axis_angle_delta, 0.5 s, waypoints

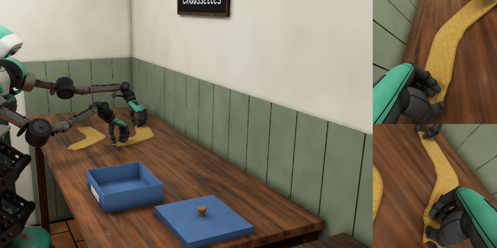R 603 60 16, 1 0 -100, 73 68 1, 19, tips 15 30 124, 21 63 125, 4 63 125, -12 63 122, -28 65 109. L 691 352 16, 0 1 -100, -72 69 1, 17, tips 15 -31 124, 21 -63 125, 4 -62 125, -12 -63 122, -28 -65 110. Base. Camera 753 -1989 661, 9 96 -27, 100 -9 1

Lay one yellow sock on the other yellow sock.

right position: 0.0 0.0 -0.4; rotation: -0.19 -0.06 0.98 0.5; gripper: 0.4; thumb: 0.0 0.8 0.0; index: 0.0 -0.8 0.0; middle: 0.0 -0.9 0.0; ring: 0.0 -1.1 0.0; little: 0.0 -1.2 0.0
left position: -0.1 0.1 -0.4; rotation: -0.95 0.22 -0.23 0.2; gripper: 0.2; thumb: 0.0 -0.7 0.0; index: 0.0 0.9 0.0; middle: 0.0 0.9 0.0; ring: 0.0 1.0 0.0; little: 0.0 1.2 0.0
base: 0.0 0.0 0.0
